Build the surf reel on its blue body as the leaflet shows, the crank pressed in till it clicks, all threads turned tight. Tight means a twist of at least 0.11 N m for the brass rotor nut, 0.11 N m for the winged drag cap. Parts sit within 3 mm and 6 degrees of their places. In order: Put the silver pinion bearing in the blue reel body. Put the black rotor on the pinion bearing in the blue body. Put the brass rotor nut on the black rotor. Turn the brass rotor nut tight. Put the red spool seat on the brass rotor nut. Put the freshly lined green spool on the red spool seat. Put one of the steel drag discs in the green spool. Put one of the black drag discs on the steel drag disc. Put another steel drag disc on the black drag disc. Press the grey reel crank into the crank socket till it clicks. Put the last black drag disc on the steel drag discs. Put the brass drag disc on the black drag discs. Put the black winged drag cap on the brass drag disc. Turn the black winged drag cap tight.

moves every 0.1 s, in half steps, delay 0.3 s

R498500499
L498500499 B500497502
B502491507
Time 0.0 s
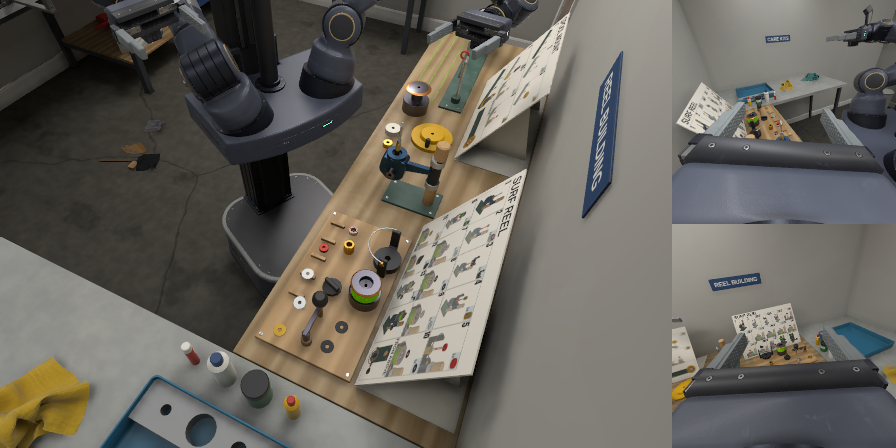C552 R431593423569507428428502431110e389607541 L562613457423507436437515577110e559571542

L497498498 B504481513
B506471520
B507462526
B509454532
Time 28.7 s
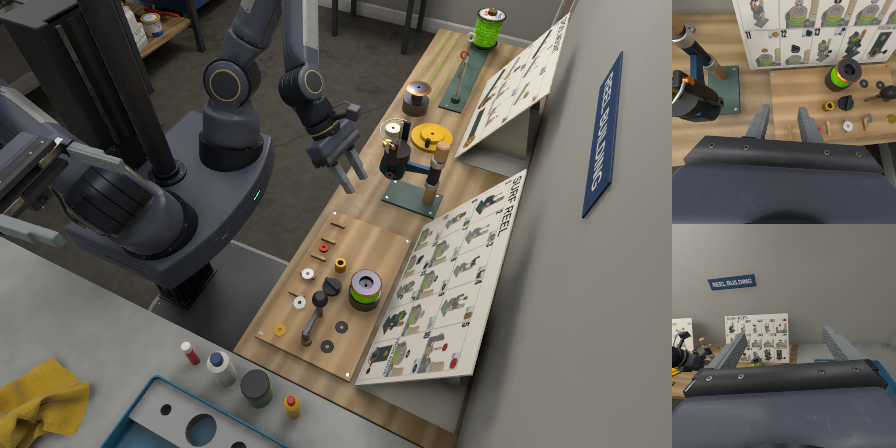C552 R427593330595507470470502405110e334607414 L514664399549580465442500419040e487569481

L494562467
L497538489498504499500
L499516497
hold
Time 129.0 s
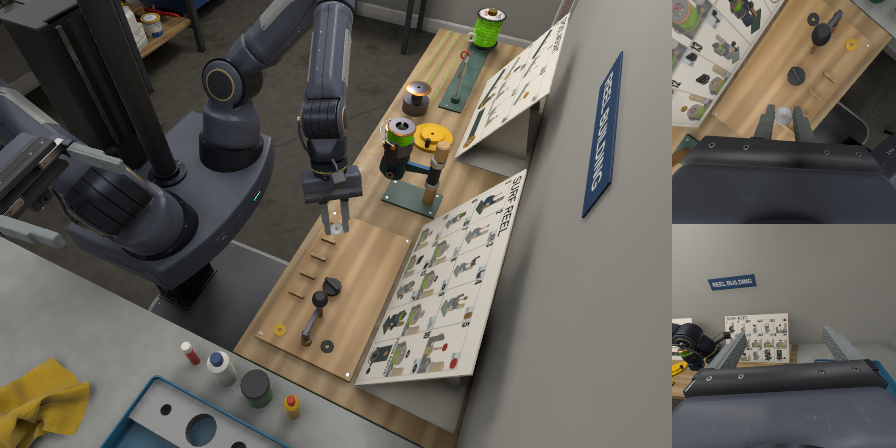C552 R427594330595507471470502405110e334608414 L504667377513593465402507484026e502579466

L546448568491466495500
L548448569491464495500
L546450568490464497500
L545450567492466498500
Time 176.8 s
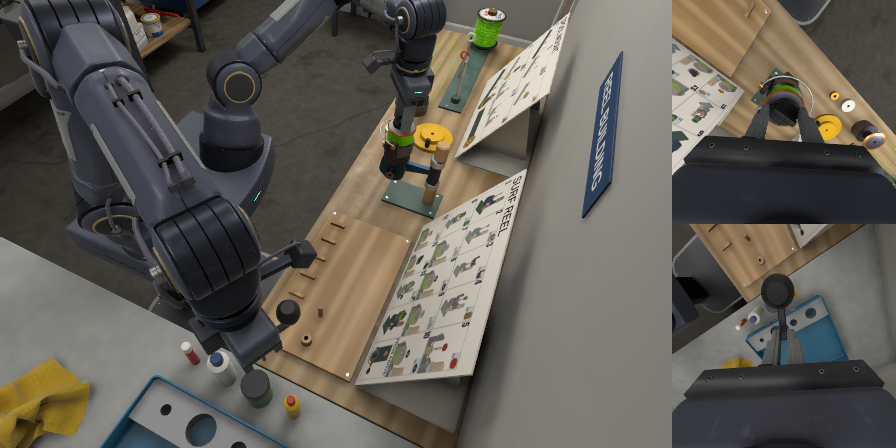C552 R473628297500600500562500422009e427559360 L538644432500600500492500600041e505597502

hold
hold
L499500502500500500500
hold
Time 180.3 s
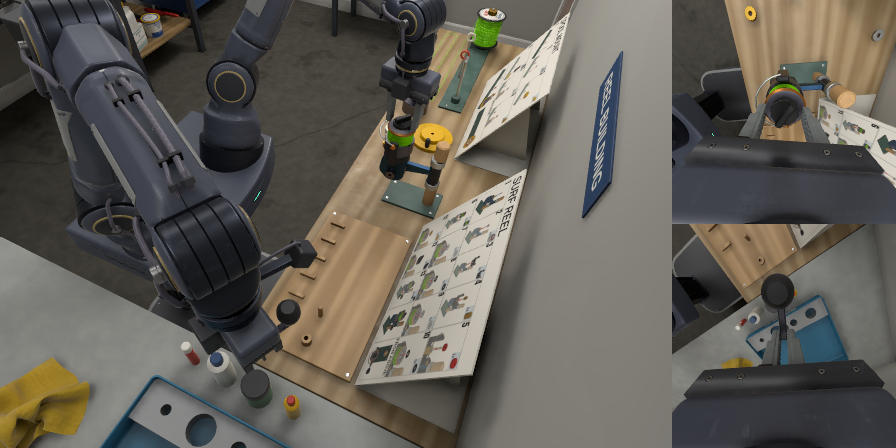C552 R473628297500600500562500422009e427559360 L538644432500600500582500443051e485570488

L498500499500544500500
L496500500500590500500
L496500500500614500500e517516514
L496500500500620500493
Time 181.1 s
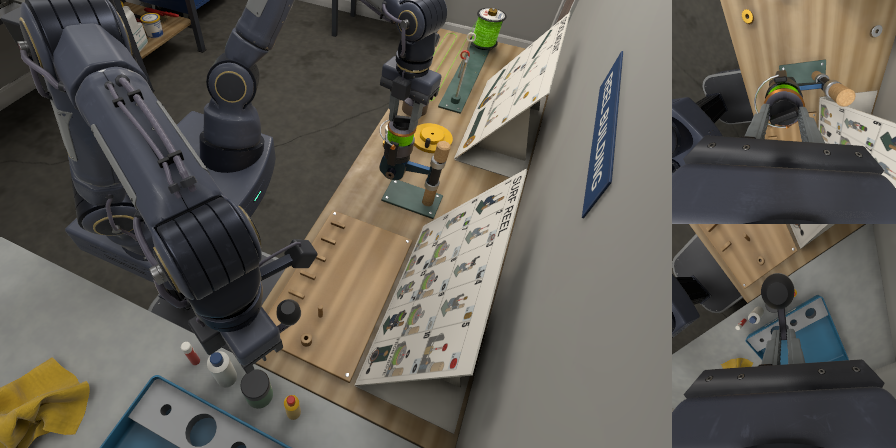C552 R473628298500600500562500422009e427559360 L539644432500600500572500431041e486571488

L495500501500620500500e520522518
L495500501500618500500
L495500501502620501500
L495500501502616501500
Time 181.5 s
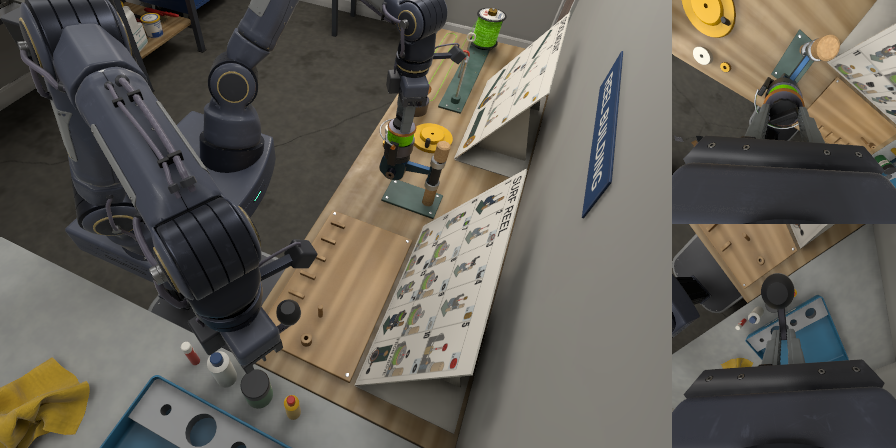C552 R473628297500600500562500422009e427559360 L539644432500600500497500400041e488573491

L496500502502620501500
L495500504502618501500e524530518
L495500504500620500500
L495500504500618500500
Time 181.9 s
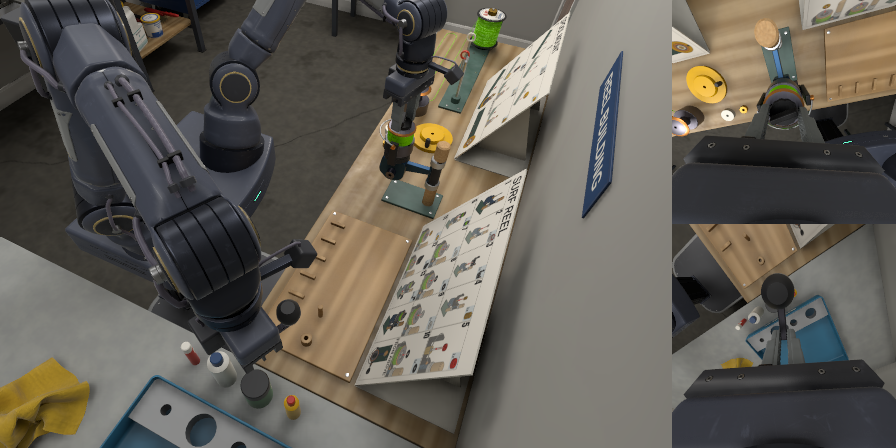C552 R473628297500600500562500422009e427559360 L539644431500600500424500434041e492577494

L496500502502616501500
L496500502503618499500
L498500503500620500500e527540513
L498500503500616500500
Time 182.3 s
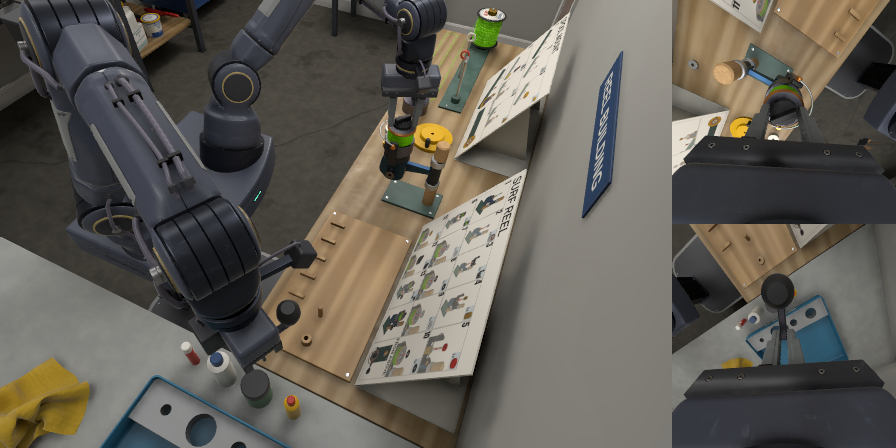C552 R473628297500600500562500422009e427559360 L539644431500600499401500512041e496583498

L498500503500614500500
L498500503500614500500
L498500503500618500500
L499500502500614500500e528542504
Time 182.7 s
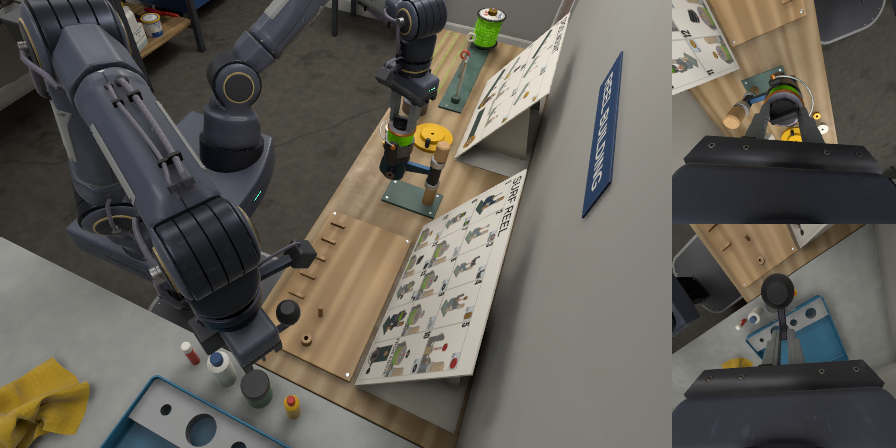C552 R473628297500600500562500422009e427559360 L538644431500600500436500577041e501590500

L499500502500616500500
L499500502500610500500
L497500501500570500500
hold
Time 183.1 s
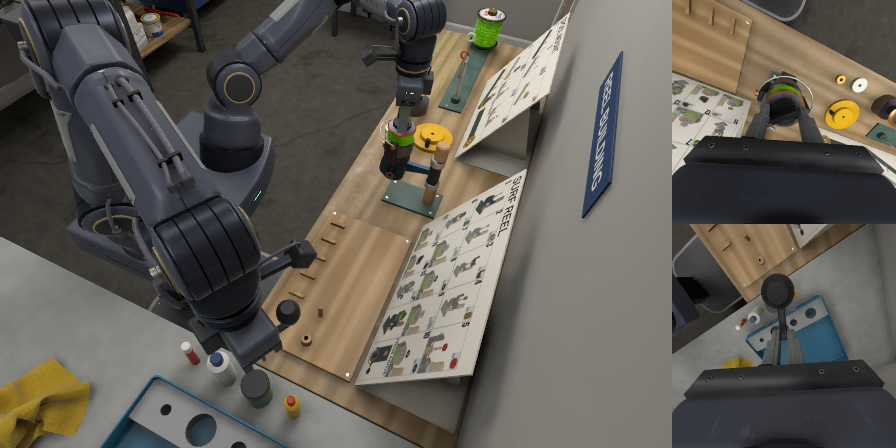C552 R473628297500600500562500422009e427559360 L538644432500600500513500599041e506598502

hold
hold
L497500501500498500510
L497500501500490500500
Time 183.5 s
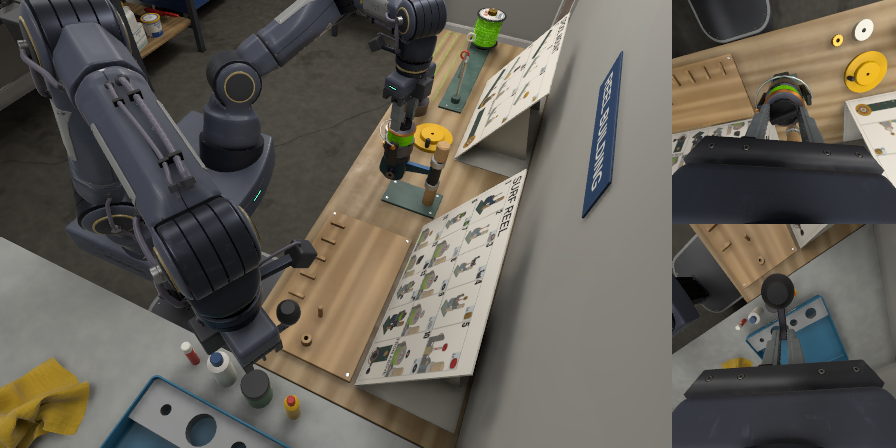C552 R473628298500600500562500422009e427559360 L538644432500600500569500573041e508602502

L497500501500450500500
L497500501500410500500
L497498501500388500500e483470497
L498498499500386500500
L498498499500386500500
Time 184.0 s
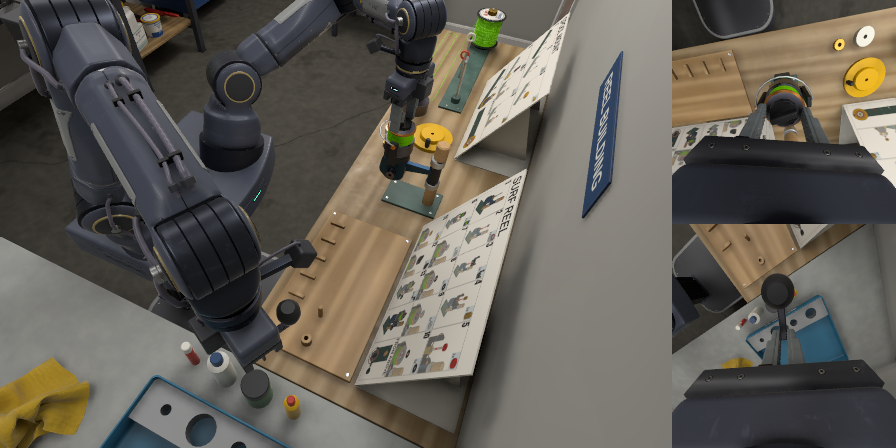C552 R473628298500600500562500422009e427559360 L538644432500600500558500582051e508601502

L499496502501384498500
L497496501501384498500
L498498499498384499500e480470491
L498500499498386499500
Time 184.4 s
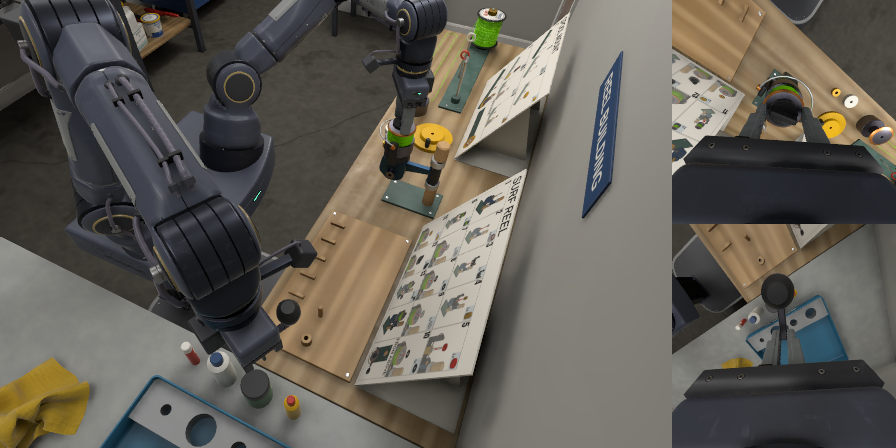C552 R473628298500600500562500422009e427559360 L538645432499600500490500600051e504594501

L497500501500382500500
L497498501500382500500
L497496501500384500500
L499498502500384500500
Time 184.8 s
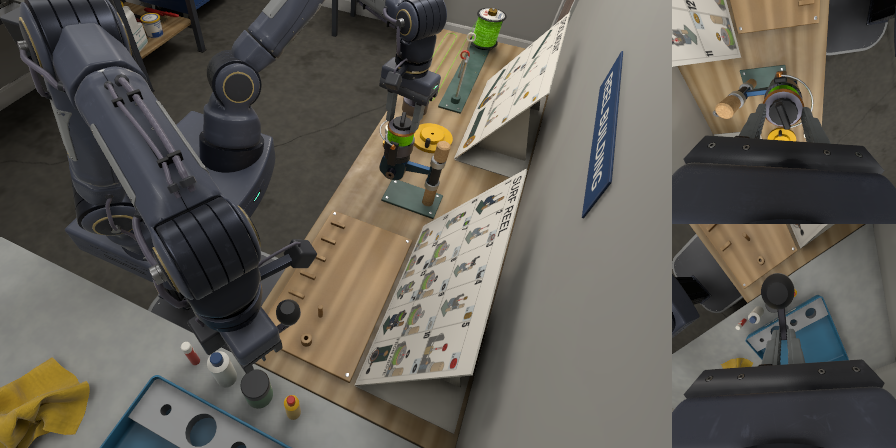C552 R473628298500600500562500422009e427559360 L538644432500600500414500551051e499587499

L498498499500386500500e485478487
L498498499501386498500
L497498501501382498500
L497498501500382500500
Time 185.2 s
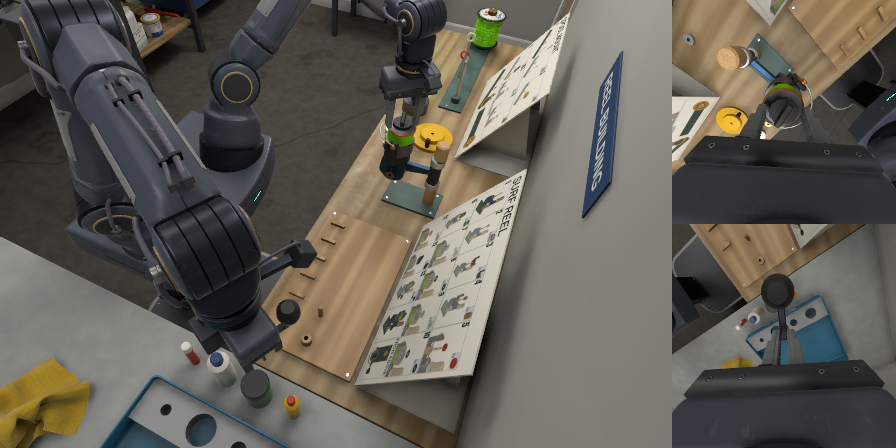C552 R473628297500600500562500422009e427559360 L538644432499600500405500470051e494580496

L497498501500384500500
L499498502500384500500
L497500501500384500500e488488489
L497498501501384498500
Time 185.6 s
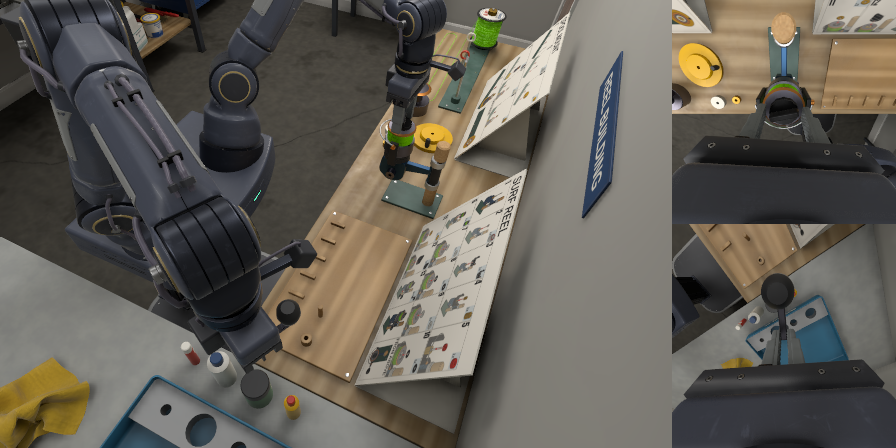C552 R473628297500600500562500422009e427559360 L538644432500600500458500409051e490575493

L497498501501386498500
L498498499500386500500
L499500502500384500500
L499498502500384500500
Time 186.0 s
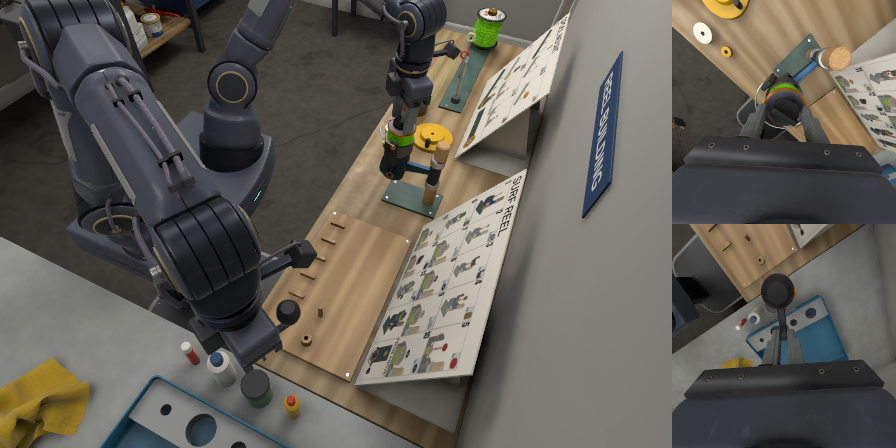C552 R473628298500600500562500422009e427559360 L538644432500600500540500408051e487572490

L497498501500392500485
L498498499500434500500
L498498499500484500500
L499500502500544500500e508508509
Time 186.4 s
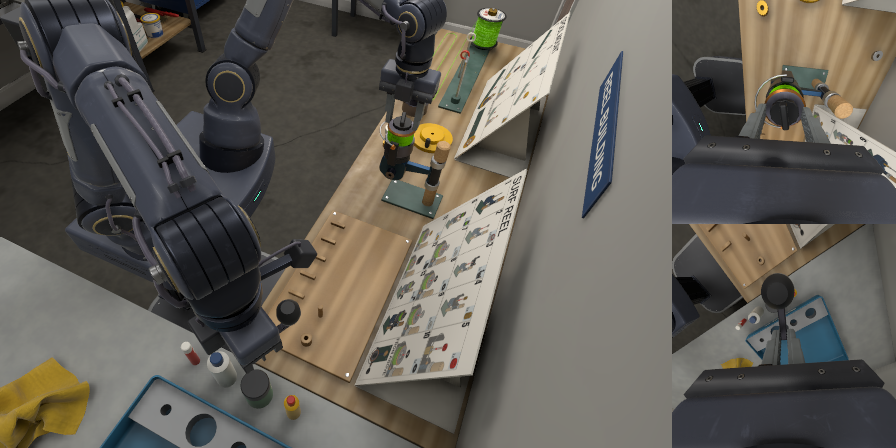C552 R473628297500600500562500422009e427559360 L538644432500600500591500458051e485569486

L499500502500590500500
L497500501500610500500
L497498501500618500500
L497498501500616500500
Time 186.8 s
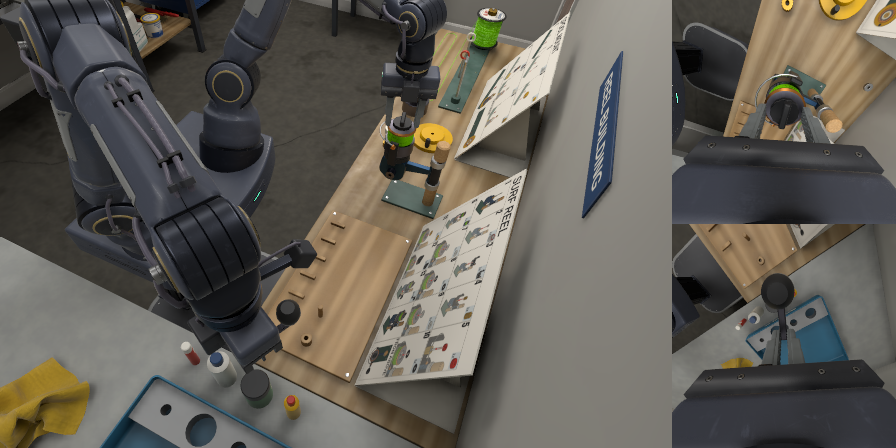C552 R473628297500600500562500422009e427559360 L538644432500600500600500491051e485569486

L499498502498618499500e515516518
L496500502500618500500
L496500502500616500500
L497500501500616500493
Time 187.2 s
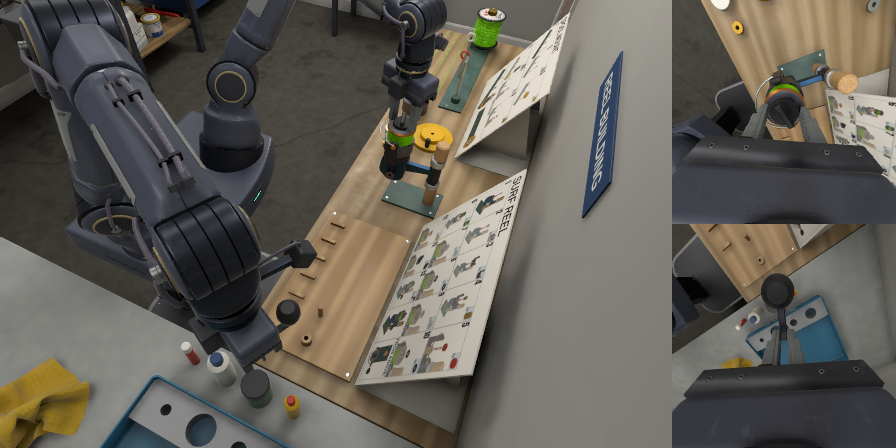C552 R473628297500600500562500422009e427559360 L539644432500600500556500417041e487571489

L497500501500614500504
L497500501500616500500e520526518
L497500501500614500500
L497500501500616500500
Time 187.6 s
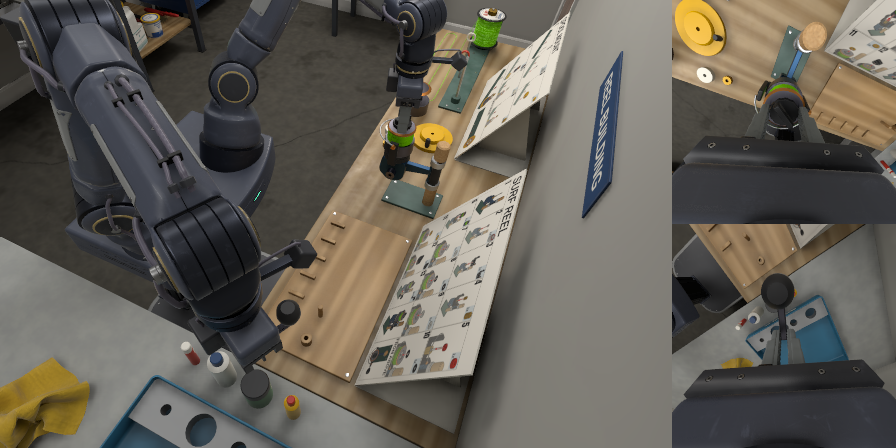C552 R473628297500600500562500422009e427559360 L539644432500600500476500403041e490574492

L497500501500618500500
L497500501500618500500
L497500501500618500500e525532517
L497500501500614500500
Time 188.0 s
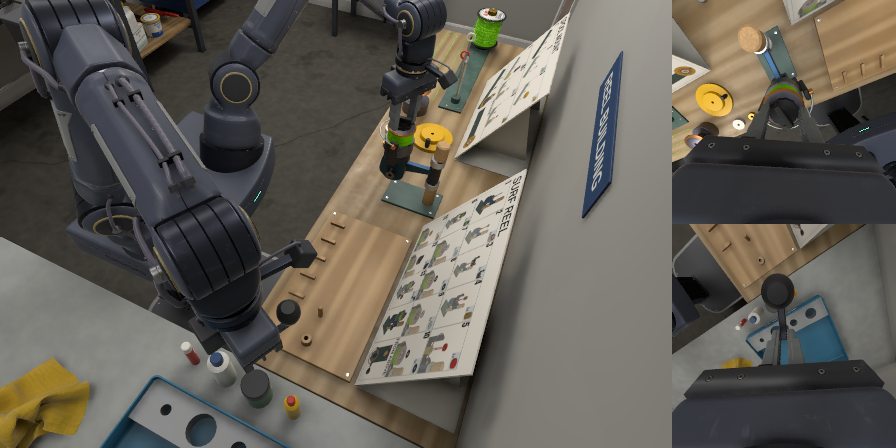C552 R473628297500600500562500422009e427559360 L539644432500600500412500453041e493579495

L497500501500616500500
L497500501500614500500
L496500502500618500500e525540512
L496500502500616500500
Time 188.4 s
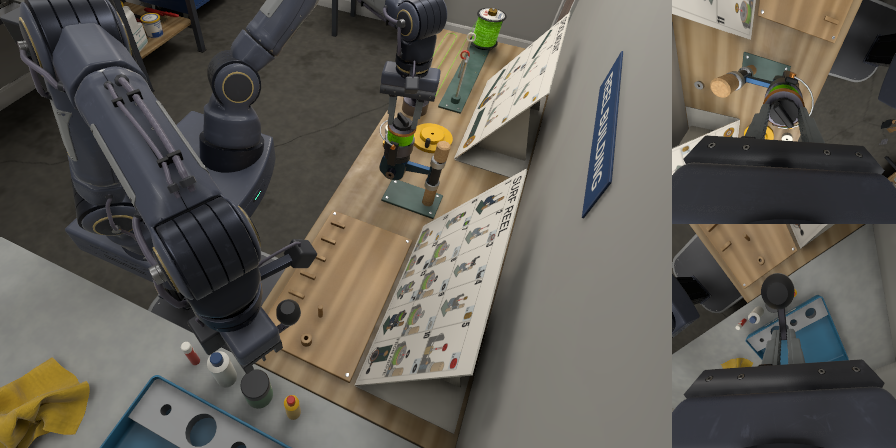C552 R473628297500600500562500422009e427559360 L539644432500600500406500535041e498585499

L496500502500618500500
L496500502500618500500
L496500502500614500500
L496500502500618500500
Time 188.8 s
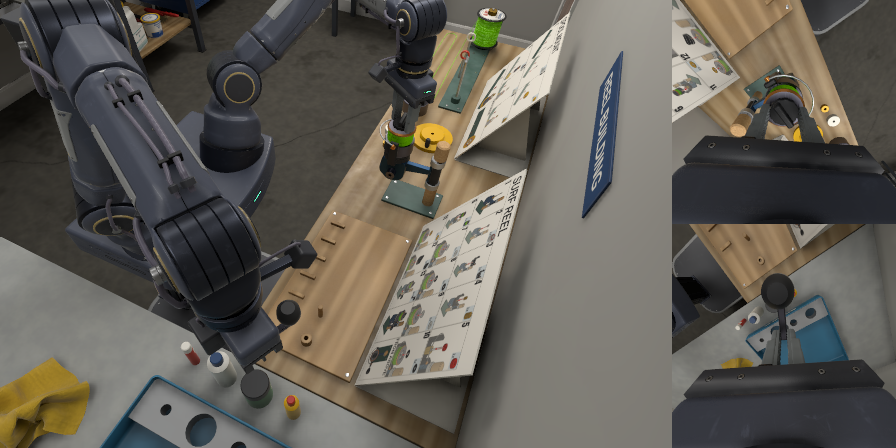C552 R473628297500600500562500422009e427559360 L539644432500600500463500593041e502592501

L496500502500608500500e525542501
L496500502502568501500
L496500502502526501500
hold
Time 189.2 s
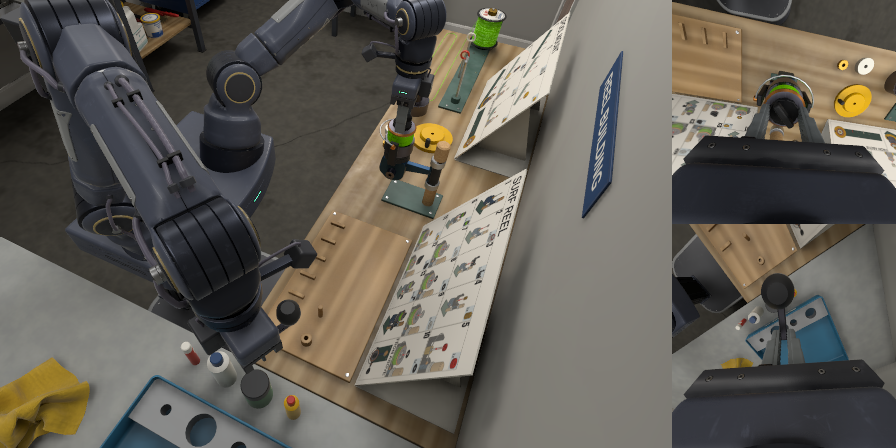C552 R473628297500600500562500422009e427559360 L539644432501600500545500589041e506599502

hold
L497498501500500500500
hold
hold
hold
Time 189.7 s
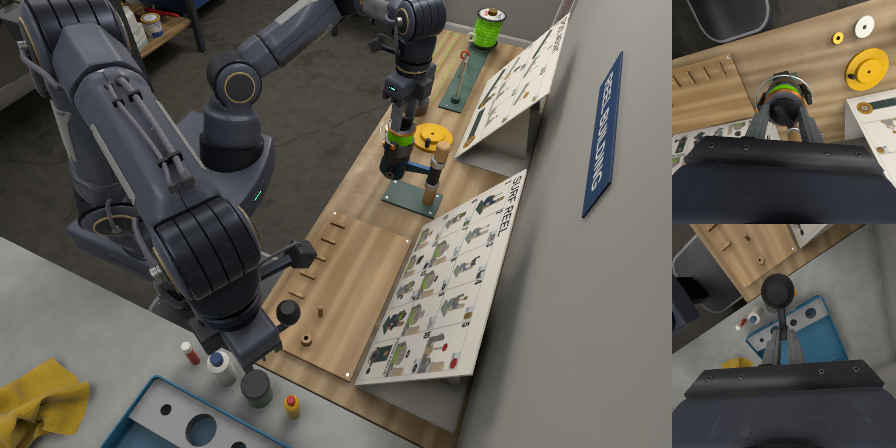C552 R473628297500600500562500422009e427559360 L539644432500600500570500572041e509603502

L497498501500500500500
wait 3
L497500501500496500510
L497500501502486501500
L497500501502450501500
L497498501500412500500
L497498501500390500500
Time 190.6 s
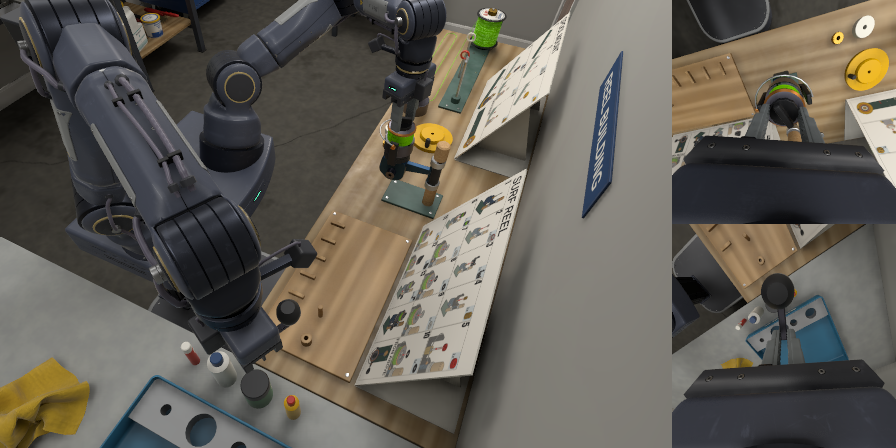C552 R473628298500600500562500422009e427559360 L539644432500600499570500572041e509603502

L497498501500384500500e481468496
L498498499500386500500
L500498500500384500500
L497498501498386499500
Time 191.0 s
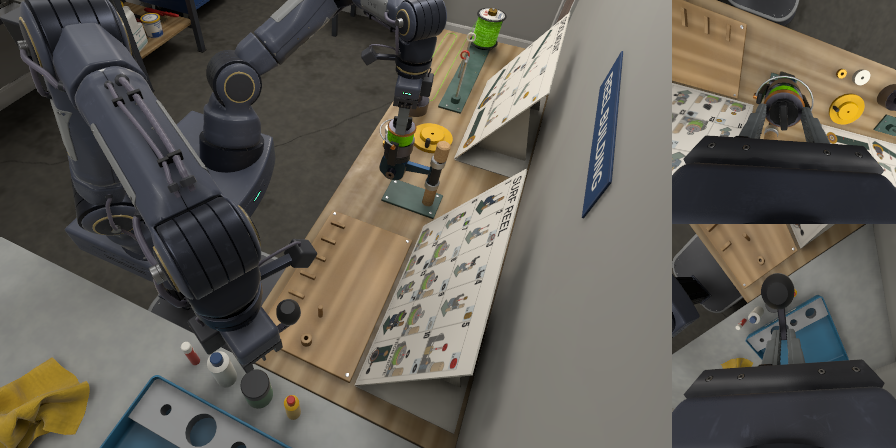C552 R473628298500600500562500422009e427559360 L538645432500600500523500597051e506598502

L497498501498386499500
L497498501500386500500e483470490
L498498499500386500500
L497498501500386500500
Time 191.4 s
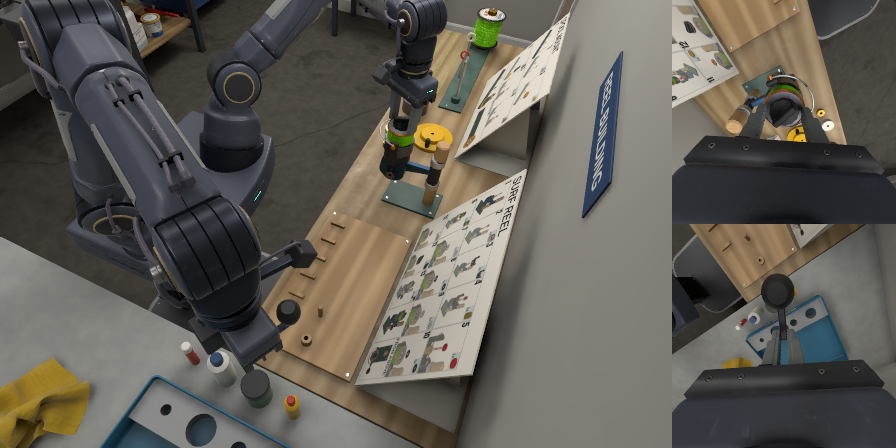C552 R473628297500600500562500422009e427559360 L538645432500600500435500576051e501591500

L497498501500384500500
L497498501500386500500
L498498499500386500500
L498498499501384498500e486480485
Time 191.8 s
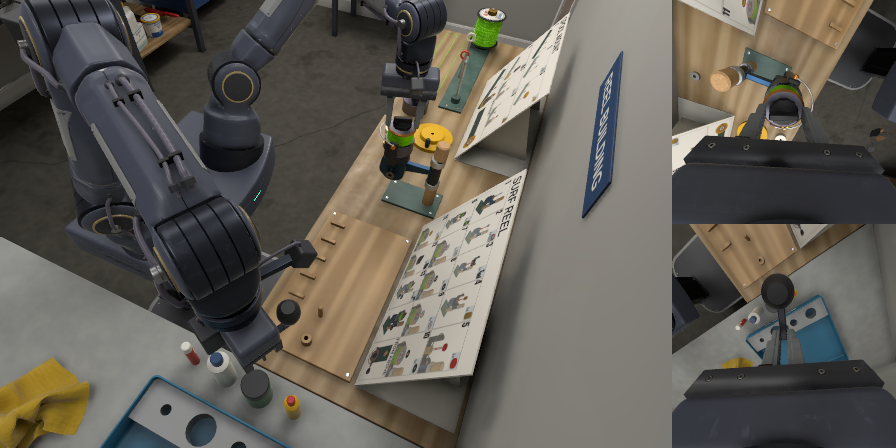C552 R473628297500600500562500422009e427559360 L538645432500600500400500505051e497584498

L499498502501384498500
L497500501500386500500
L497498501500386500500
L498498499500386500500
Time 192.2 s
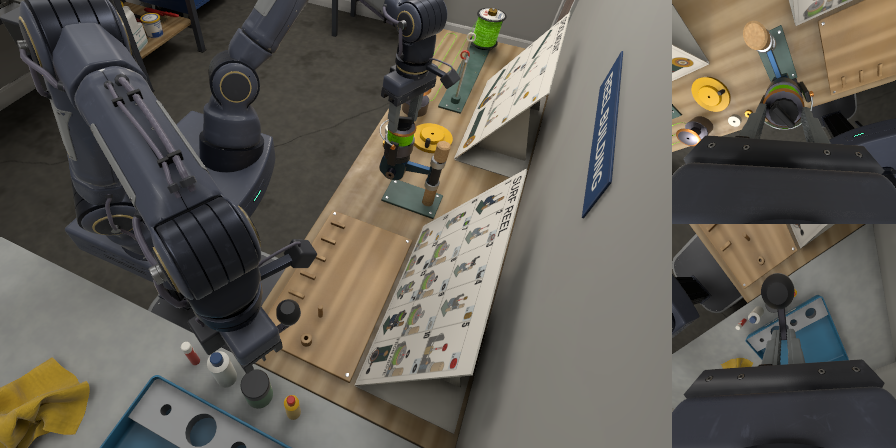C552 R473628297500600500562500422009e427559360 L539645431500600500429500429051e493578495

L499498502500386500500
L499500502500384500500
L497498501500392500485
L497498501500432500500
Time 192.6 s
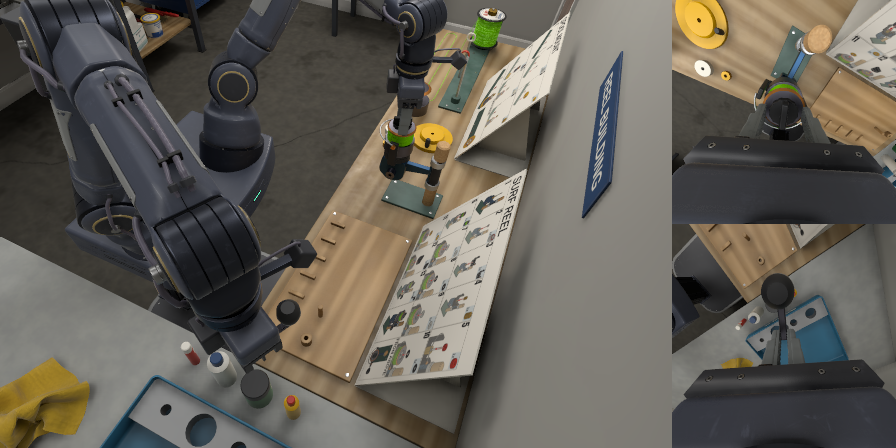C552 R473628297500600500562500422009e427559360 L538645431500600500493500400051e489574491

L497498501501482498500
L497500501500540500500e508510509
L497500501500580500500
L497500501500598500500
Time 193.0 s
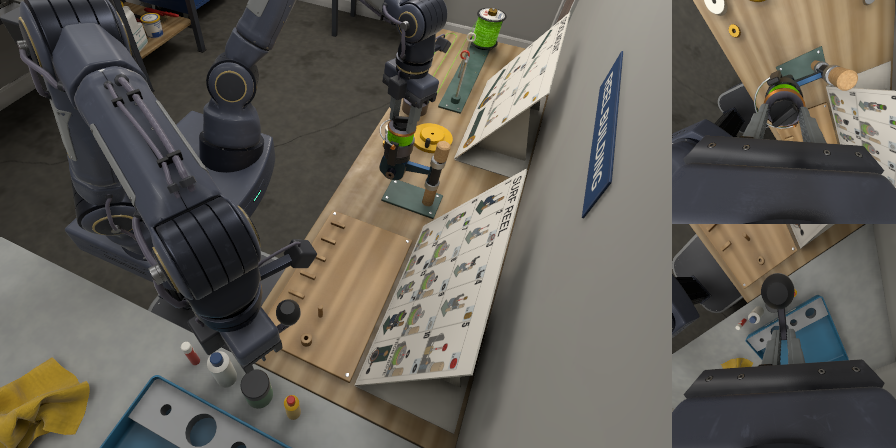C552 R473628297500600500562500422009e427559360 L539645432500600500559500419044e487571489

L497500501500600500493
L497500501500600500504
L497500501500600500500e518520517
L497500501500600500500
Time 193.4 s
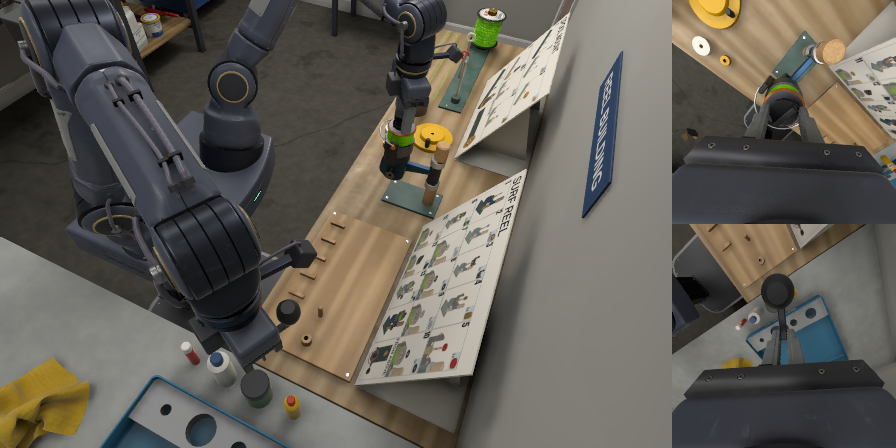C552 R473628297500600500562500422009e427559360 L539645432500600500509500400041e488573490

L497500501500600500500
L497500501500602500500
L497500501500598500500
L497500501500586500500
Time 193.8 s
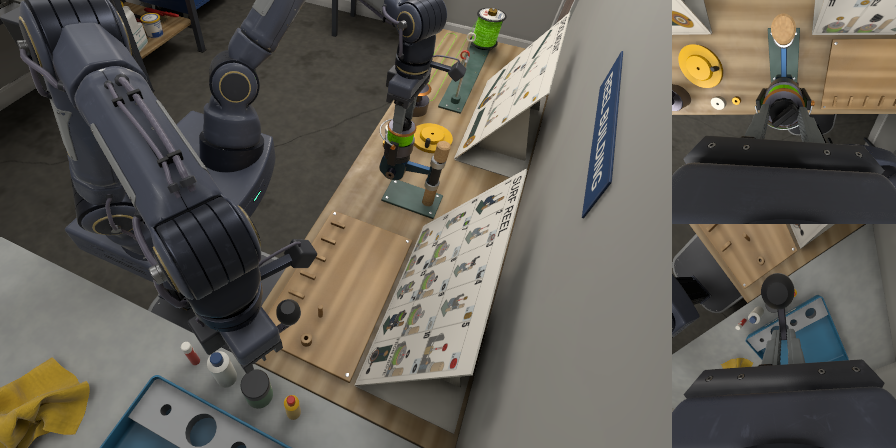C552 R473628297500600500562500422009e427559360 L539645432500600500448500414041e491576494

L497500501500568500500
L497500501500562500500e516522509
L497500501500562500500
L497500501500562500500
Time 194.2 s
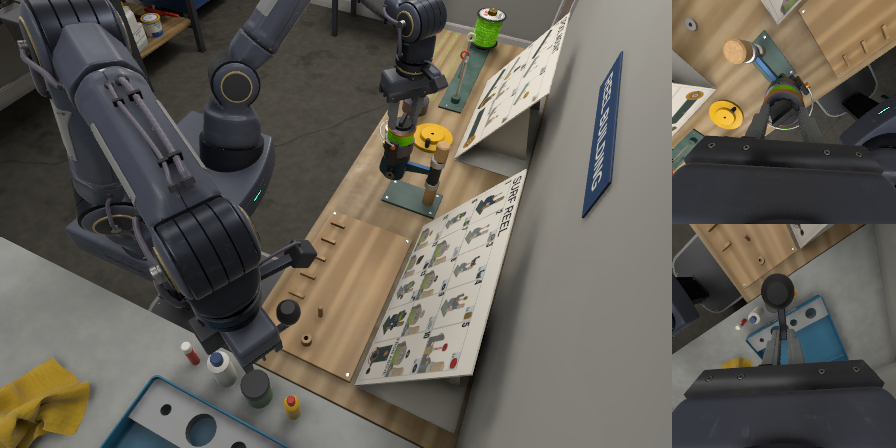C552 R473628297500600500562500422009e427559360 L539645432500600500404500472041e494580496

L497500501500560500500
L497500501500560500500
L497500501500562500500
L497498501500560500500
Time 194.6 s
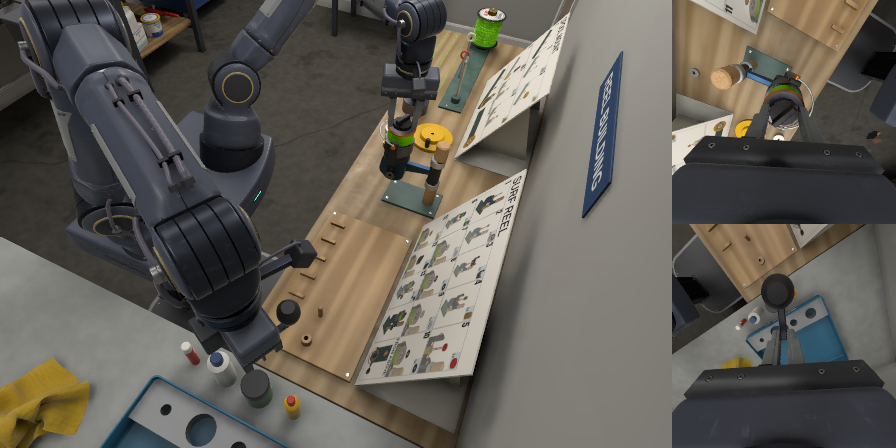C552 R473628297500600500562500422009e427559360 L539645432500600500401500511041e497584498

L497498501500560500500
L497498501500560500500
L497498501500558500500
L497498501500536500500
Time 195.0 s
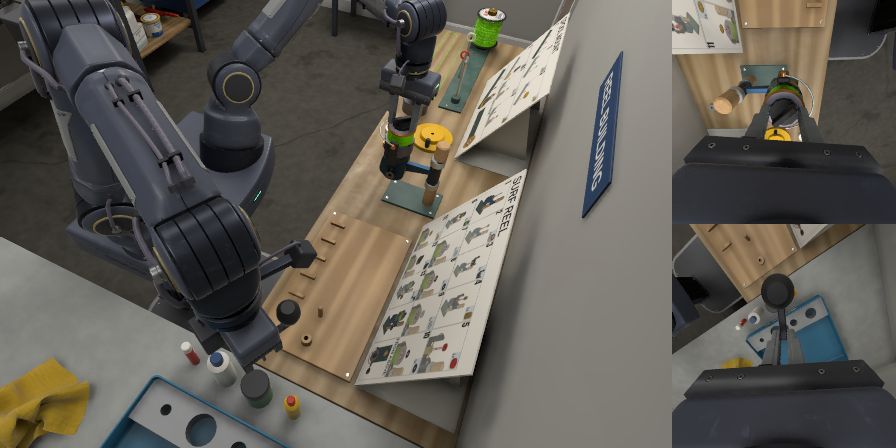C552 R473628297500600500562500422009e427559360 L539645432500600500417500556041e499587499

L497498501500514500500
hold
hold
L497498501500502500510
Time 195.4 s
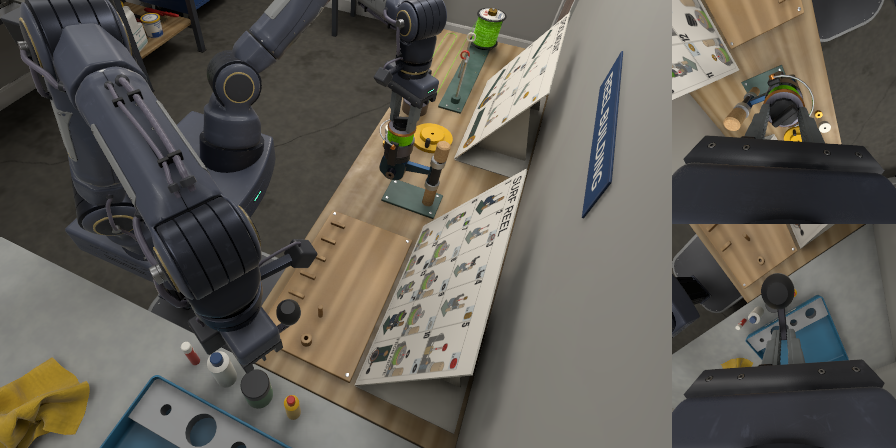C552 R473628298500600500562500422009e427559360 L539645432500600500440500580041e501590500

L497498501500502500509
hold
L497498501500500500500
hold
hold
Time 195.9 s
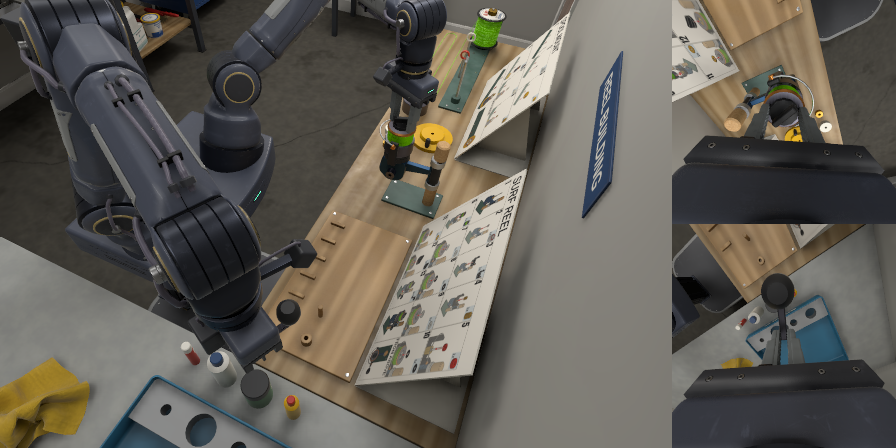C552 R473628298500600500562500422009e427559360 L539645432500600500441500580049e501590500

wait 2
R509510524507498495500 L497476501e501500498
R521522549514496487500 L496452502499500497500
R530530572522494482500 L491434504495500488500
R537536588525494480500 L484430507490500481500
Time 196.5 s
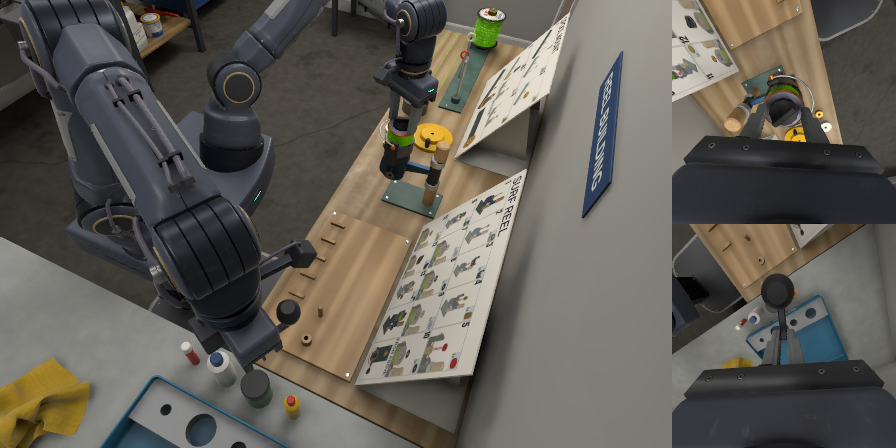C552 R473628298500600501562500422009e427559360 L538644432500600500440500580050e501590500

R542538596529492477500 L479442509487500474500
R542540596529492477500 L478462510485500470500
R541538593528492475500 L478474510486500469500
R542538596528492475500 L478480510486500469500
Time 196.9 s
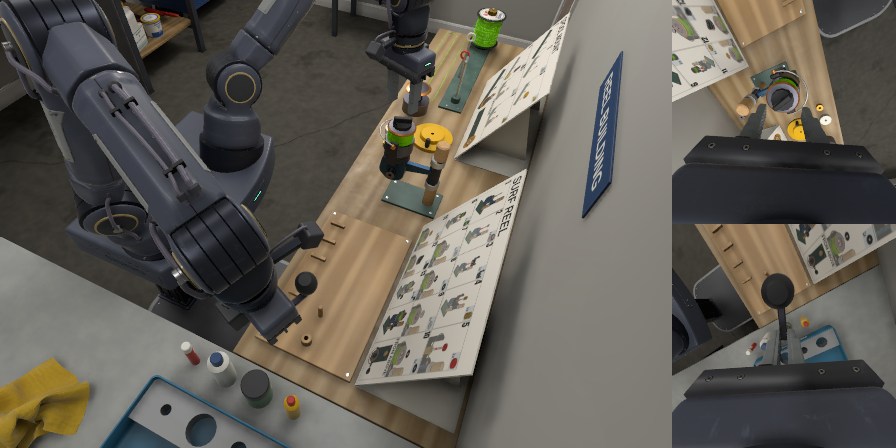C552 R480635311510598514565504424009e423558360 L537633432507600496441507580050e495585502

R540538595530492476500 L479486509486500471500
R541538593529492477500e523506492 L479490509486500471500
R543538594529492477500e531508495 L483492506488500477500
R540536592527492476500e534512492 L487494506493500484500
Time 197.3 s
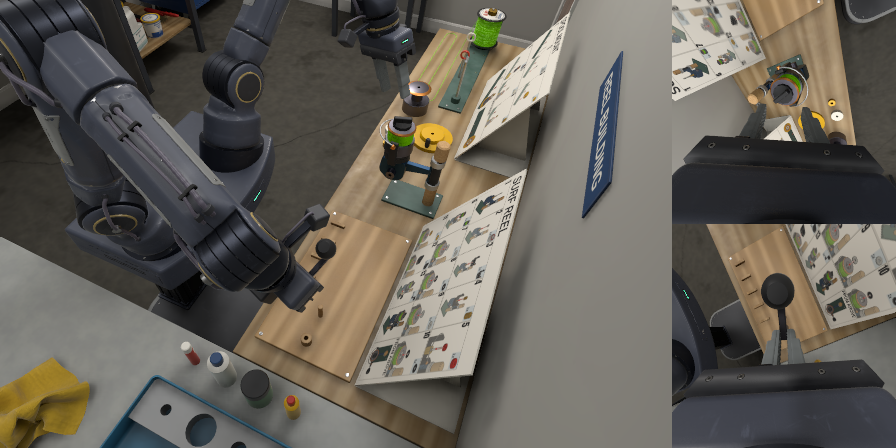C552 R490644333526589537571508430009e421558358 L532626435531594485445531578050e479579511

R540536595530492476500
R540534592530492476500 L495498501499500497500
R540536592530492476500
R538536591527492476500
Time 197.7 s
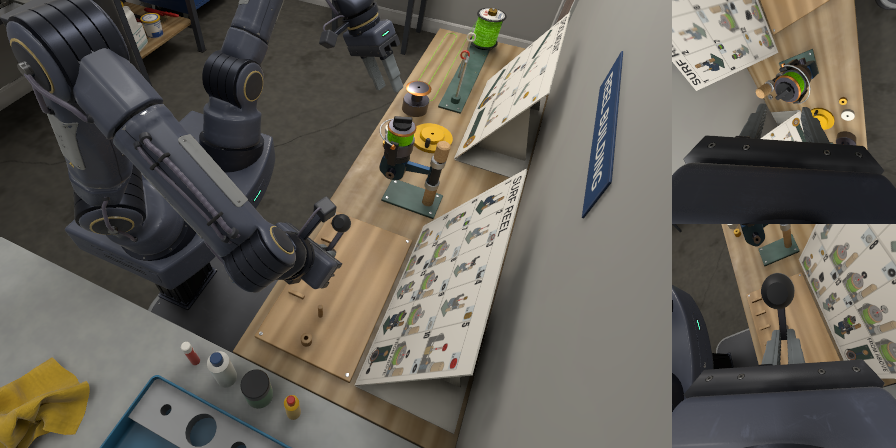C552 R498651351536576554576510436009e427559356 L530625436544587479451543575050e473583520

R538534591527492476500e572540491
R539534589528492475500e579548495
R540534592530492476500
R538534591530492476500
